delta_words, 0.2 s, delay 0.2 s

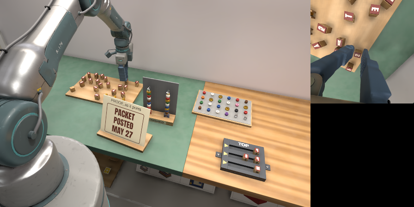R -149 636 960, -1 100 -1, 9 1 100, 23. Base. Camera 686, 1 65 76, 100 -2 0

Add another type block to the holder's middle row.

R left 1 down 18 near 1 tipaway 0 B500500500
